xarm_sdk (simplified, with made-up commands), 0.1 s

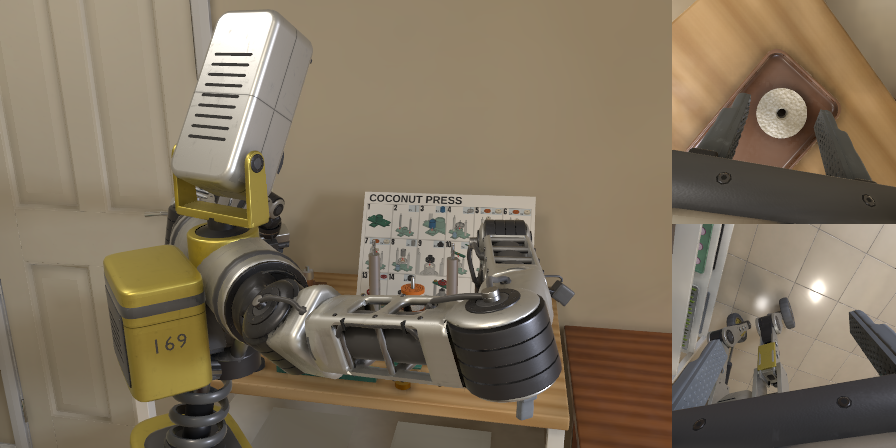R 330 -270 214, 0 0 -100, -7 -100 0, 110. L 361 747 53, 2 37 -93, 100 -5 0, 58. Base. Camera -223 -931 720, 41 86 -30, 90 -44 -3
right.set_servo_cartesian([329.7, -270.1, 214.5, -179.9, 0.0, -4.3])
right.set_gripper_position(850)
left.set_servo_cartesian([361.0, 746.5, 52.5, 180.0, -21.7, 87.0])
left.set_gripper_position(451)
base.move(0.0, 0.0, 0.0)

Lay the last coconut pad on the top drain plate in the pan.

right.set_servo_cartesian([329.6, -270.0, 214.4, -179.9, 0.0, -4.3])
left.set_servo_cartesian([361.1, 746.4, 49.1, 180.0, -21.7, 87.0])
